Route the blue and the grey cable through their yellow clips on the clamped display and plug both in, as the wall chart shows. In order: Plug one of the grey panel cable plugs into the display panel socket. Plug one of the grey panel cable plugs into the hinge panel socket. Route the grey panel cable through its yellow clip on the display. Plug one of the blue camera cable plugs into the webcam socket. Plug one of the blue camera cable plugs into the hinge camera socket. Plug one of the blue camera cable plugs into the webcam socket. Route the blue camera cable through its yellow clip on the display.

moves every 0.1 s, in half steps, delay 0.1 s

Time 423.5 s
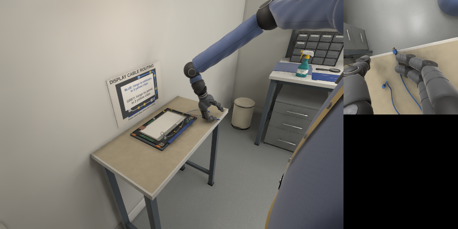C532 R562663491540591504426535443064t500409676i515496667m485495665e611518474

Rm500505506
Rm500507506
Rm500510507
hold
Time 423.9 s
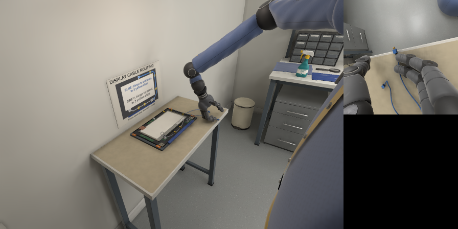C532 R562663491540591504426535443063t500409676i515496667m485493666e611519474

Rm500508505
Rm500510506
Rm500512506
Rm500514507
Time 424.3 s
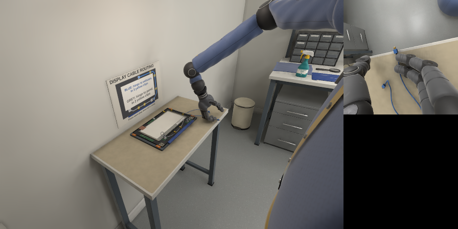C532 R562663491540591504426535443063t500409676i515496667m485494666e611518474

Rm500516508
Rm500517509
hold
hold
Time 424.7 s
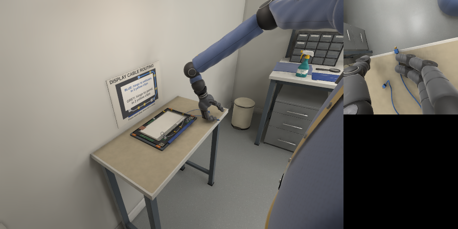C532 R563663491540591504426535443064t500409676i515496667m485496666e611518474

R508504490499504497500
R515504482499508497500m500515508
R521504478498510499500m500513508
R524502477498512499500m500512508
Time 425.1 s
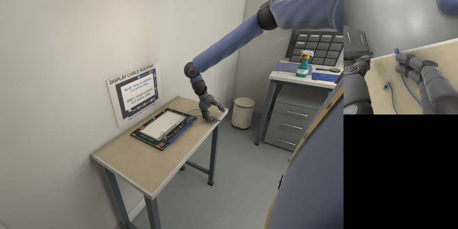C532 R564663490541591503424536446065t500409676i515496667m485497667e612519474

R526502476498512499500m500509507
R525504475499512497500m500502502
R520504482499508497500m500499500
R511504489
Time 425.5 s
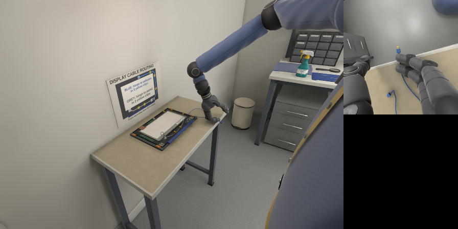C532 R567663486541591501420536452065t500409676i515496667m485496667e616519474

R504502495498502499500m500501501
hold
hold
hold
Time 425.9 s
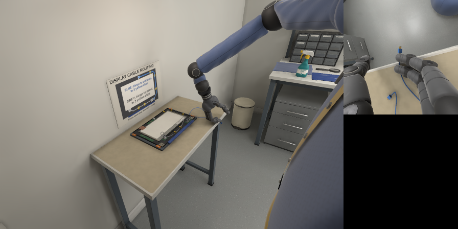C532 R568663485541591500420536452064t500409676i515496667m485494665e617519474

hold
hold
hold
hold
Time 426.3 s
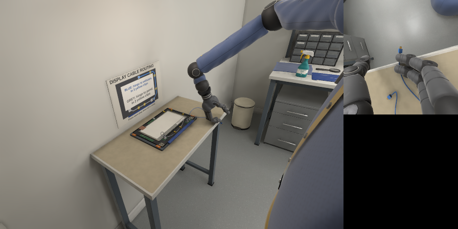C532 R568663485541591500420536452064t500409676i515496667m485494665e617519474

R503496497
R503492497
R503488497
R501486496m500501501
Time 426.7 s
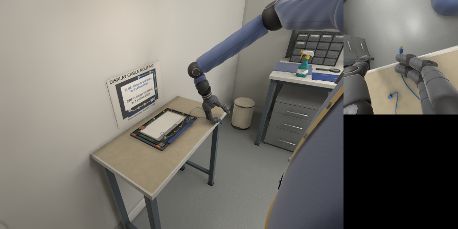C532 R568663486541591499420536452064t500409676i515496667m485495667e617519474

R502478494e497482501
R505472493e495474502
R510466497e499466502
R515466499e508472501
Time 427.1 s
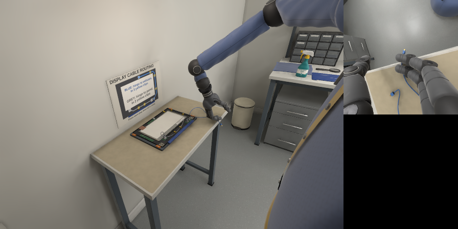C532 R569658485541591499420536452065t500409676i515496667m485496667e618513474

R511474500
hold
hold
hold
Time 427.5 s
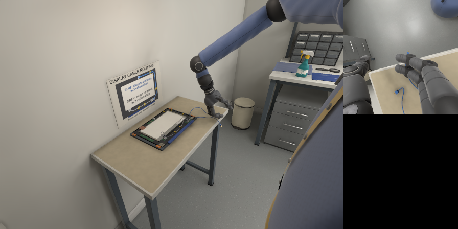C532 R571655485541591499420536452065t500409676i515496667m485496667e620511474

hold
R516486498499502504500
R528476500498504510500
R530474501498506516500
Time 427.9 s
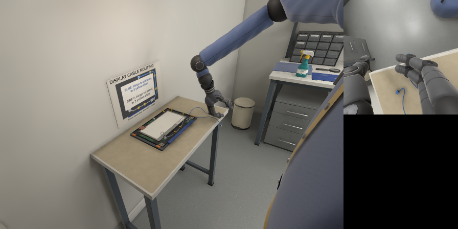C532 R573653485538592498418533453065t500409676i515496667m485496667e626509474

R520480499496506522500
R508490497495508528500
R500494494494510532500
R498496493493510534500
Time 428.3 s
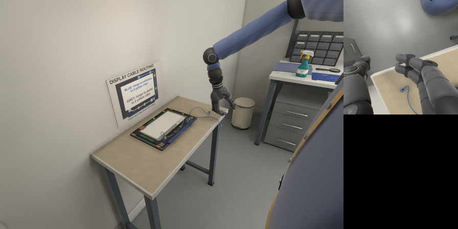C532 R575651485523597494412518456065t500409676i515496667m485496667e641508472

R498496493493510534500
R500496494493510534500
R498496493493510536500
R500496496494510536500
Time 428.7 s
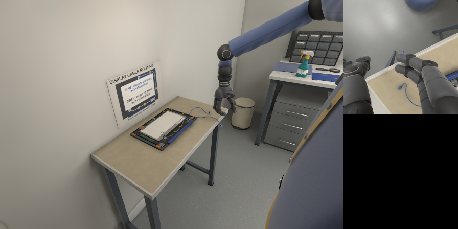C532 R574651484497599488407492463065t500409676i515496667m485496667e666511466

R500496494495510535500
R498498493493510534500
R498498493493510536500
R500498494494510536500
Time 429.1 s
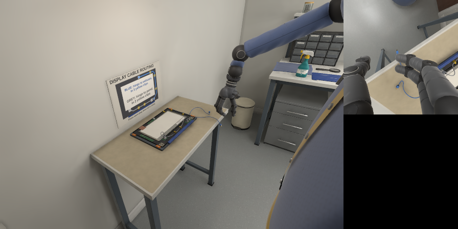C532 R574651483476596486409473470065t500409676i515496667m485496667e679513460

R500496494495510535500
R500496494496508522500
R499496497498504510500
hold
